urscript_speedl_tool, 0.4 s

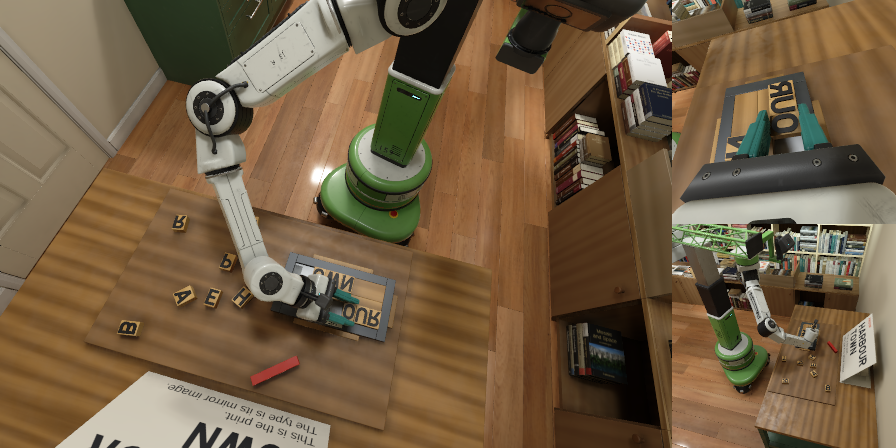R 73 745 112, 80 57 -20, -26 3 -97, 41. Base. Camera 794, 5 91 41, 100 -6 0

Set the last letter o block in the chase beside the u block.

speedl(in_tool([-0.002, -0.003, 0.009, -0.03, -0.01, -0.04]), a=5)
rq_move(170)
set_base([0.000, 0.000, 0.000])
